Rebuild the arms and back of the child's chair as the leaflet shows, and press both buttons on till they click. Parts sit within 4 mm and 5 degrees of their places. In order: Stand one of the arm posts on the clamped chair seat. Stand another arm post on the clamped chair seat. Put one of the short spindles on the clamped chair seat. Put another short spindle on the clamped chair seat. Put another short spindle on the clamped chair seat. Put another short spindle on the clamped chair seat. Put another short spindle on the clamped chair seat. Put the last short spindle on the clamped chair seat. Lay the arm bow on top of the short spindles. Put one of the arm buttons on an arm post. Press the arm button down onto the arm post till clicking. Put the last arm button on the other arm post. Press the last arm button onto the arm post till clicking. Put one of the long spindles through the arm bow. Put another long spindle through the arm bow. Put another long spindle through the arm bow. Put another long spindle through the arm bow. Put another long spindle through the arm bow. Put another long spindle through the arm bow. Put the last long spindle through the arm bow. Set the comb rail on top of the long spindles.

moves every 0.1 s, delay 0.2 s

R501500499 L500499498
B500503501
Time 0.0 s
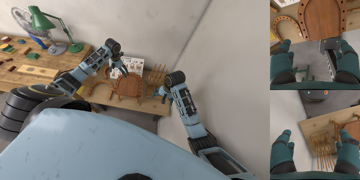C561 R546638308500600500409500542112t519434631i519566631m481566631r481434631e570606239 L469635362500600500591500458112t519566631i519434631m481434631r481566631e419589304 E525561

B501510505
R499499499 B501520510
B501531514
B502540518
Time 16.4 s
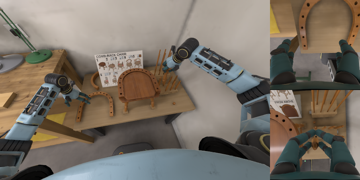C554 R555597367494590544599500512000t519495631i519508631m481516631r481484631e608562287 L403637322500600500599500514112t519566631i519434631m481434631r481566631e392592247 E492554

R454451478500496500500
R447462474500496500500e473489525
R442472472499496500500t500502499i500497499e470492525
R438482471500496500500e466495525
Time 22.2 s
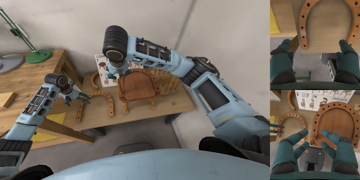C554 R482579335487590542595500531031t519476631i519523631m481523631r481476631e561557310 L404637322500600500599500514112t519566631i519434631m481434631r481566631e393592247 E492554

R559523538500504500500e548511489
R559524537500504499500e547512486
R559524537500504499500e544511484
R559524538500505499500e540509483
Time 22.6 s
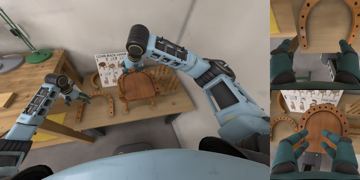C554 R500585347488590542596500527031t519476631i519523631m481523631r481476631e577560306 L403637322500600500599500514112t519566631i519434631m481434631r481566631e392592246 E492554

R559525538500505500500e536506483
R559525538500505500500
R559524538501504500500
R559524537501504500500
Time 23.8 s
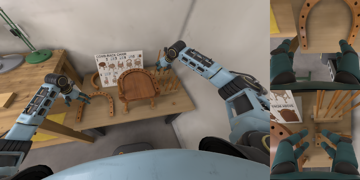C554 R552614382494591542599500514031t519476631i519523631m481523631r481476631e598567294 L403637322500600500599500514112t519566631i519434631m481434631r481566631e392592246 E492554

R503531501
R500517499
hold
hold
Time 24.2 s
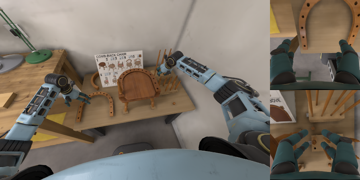C554 R556629384494590542599500513031t519476631i519523631m481523631r481476631e596572294 L403637322500600500599500514112t519566631i519434631m481434631r481566631e392592246 E492554

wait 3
R499499499
R498499499
hold
hold
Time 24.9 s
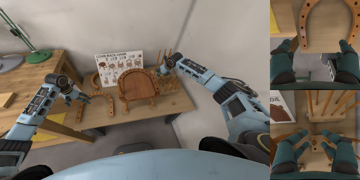C554 R556630384494590543599500513031t519476631i519523631m481523631r481476631e596572294 L403637322500600500599500514112t519566631i519434631m481434631r481566631e392592246 E492554

hold
R500506498
R500513496501501500500
R500520496
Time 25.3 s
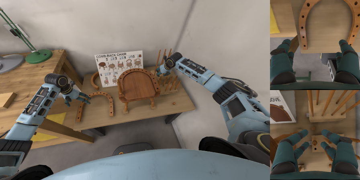C554 R555630384494590543599500513031t519476631i519523631m481523631r481476631e595572294 L403637322500600500599500514112t519566631i519434631m481434631r481566631e392592246 E492554

R499524497
R500524498
R500521498
R500513498
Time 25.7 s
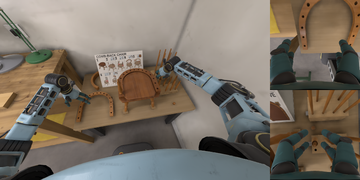C554 R555637383495590543599500512031t519476631i519523631m481523631r481476631e594575293 L403637322500600500599500514112t519566631i519434631m481434631r481566631e392592246 E492554

hold
hold
Rt500506500i500495500m500495500r500505500
hold
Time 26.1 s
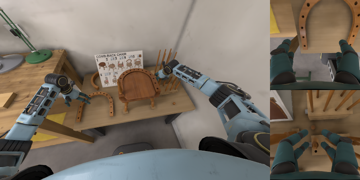C554 R555641383495590543599500512031t519476631i519523631m481523631r481476631e594577293 L403637322500600500599500514112t519566631i519434631m481434631r481566631e392592246 E492554

Rt500506500i500495500m500495500r500505500
Rt500506500i500495500m500495500r500505500
Rt500506500i500495500m500495500r500505500
Rt500506500i500495500m500495500r500505500
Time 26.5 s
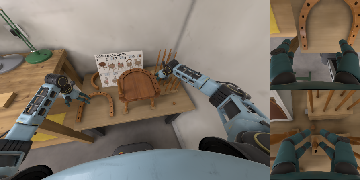C554 R555641383495590543599500512019t519483631i519518631m481518631r481482631e594577293 L403637322500600500599500514112t519566631i519434631m481434631r481566631e392592246 E492554

Rt500506500i500495500m500499500r500501500
Rt500506500i500495500
Rt500506499i500495500r500500499
Rt500505499i500495500
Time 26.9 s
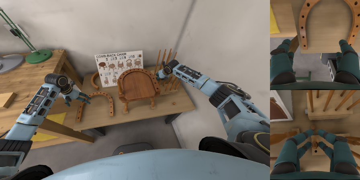C554 R555641383495590543599500512005t519491631i519512631m481517632r481483632e594577293 L403637322500600500599500514112t519566631i519434631m481434631r481566631e392592246 E492554

Rt500503500i500495500
Ri500495500
Rt500501500i500498499m500497499r500502500
R500496500t500503498i500495497m500493497r500506498
R500491500m500493498e501494503
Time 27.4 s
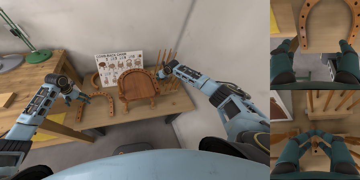C554 R555641383495590543599500512000t519494632i519508632m481517632r481482631e594577293 L403637322500600500599500514112t519566631i519434631m481434631r481566631e392592246 E492554

R500486500t500504498i500494498m500493498r500506498
R501483499i500495498
R500480499
R500481499t500503499
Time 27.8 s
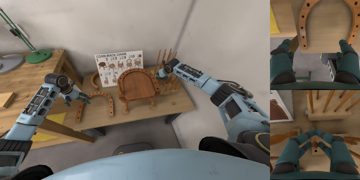C554 R555637383495590544599500512000t519495631i519508631m481515631r481483631e595574293 L403637322500600500599500514112t519566631i519434631m481434631r481566631e392592246 E492554

R500486499
hold
R500496499
hold
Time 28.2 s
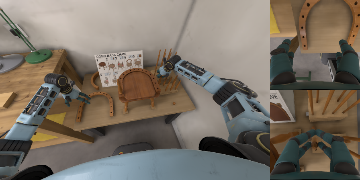C554 R555632383495590544599500512000t519495631i519508631m481515631r481483631e596573293 L403637322500600500599500514112t519566631i519434631m481434631r481566631e392592246 E492554

hold
Rt500502499i500496498
R500494499
R500485499
R500472497
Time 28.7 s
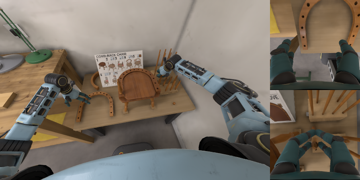C554 R555632383495590543599500512000t519495631i519508631m481515631r481483631e596573293 L403637322500600500599500514112t519566631i519434631m481434631r481566631e392592246 E492554

R499457495
R497446491500499500500
R495438486
R492437480e511478499
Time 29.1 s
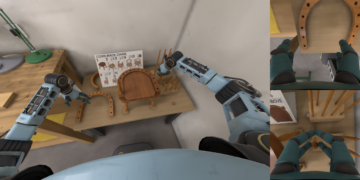C554 R555623382495590544599500512000t519495631i519508631m481515631r481483631e598569293 L403637322500600500599500514112t519566631i519434631m481434631r481566631e392592246 E492554

R490437474499499500500
R488441468
R485444462499498500500
R483449456
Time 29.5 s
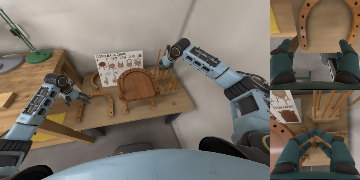C554 R552602376494590544599500513000t519495631i519508631m481515631r481483631e603562292 L403637322500600500599500514112t519566631i519434631m481434631r481566631e392592246 E492554

R481453452499498500500
R480457449499498500500t500502499
R480460447499498500500
R481472449499498500500e502489499
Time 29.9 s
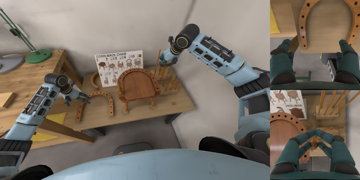C554 R546586362493590544599500515000t519495631i519508631m481515631r481483631e606558290 L403637322500600500599500514112t519566631i519434631m481434631r481566631e392592247 E492554

R482492453e503494497
R486510464i500497498
R492520478498499500500
R496519489
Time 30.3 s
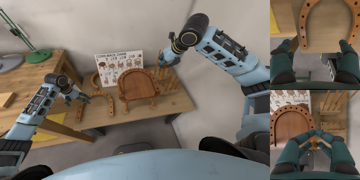C554 R541578348493589544599500517000t519495631i519508631m481515631r481483631e607556289 L403637322500600500599500514112t519566631i519434631m481434631r481566631e392592247 E492554

R499512496
hold
hold
hold
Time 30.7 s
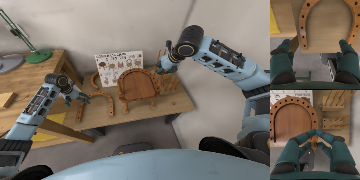C554 R539584343492590543598500517000t519495631i519508630m481515631r481483631e608557287 L403637322500600500599500514112t519566631i519434631m481434631r481566631e392592247 E492554

hold
R500504499
R500509499
R500513499
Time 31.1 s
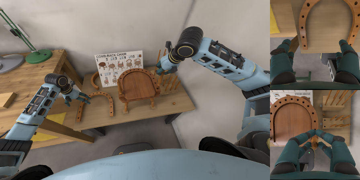C554 R539584343492590542598500518000t519495631i519508630m481515631r481483631e608558287 L403637322500600500599500514112t519566631i519434631m481434631r481566631e392592247 E492554

R500515498
R501516498
R501516497
Ri500496499
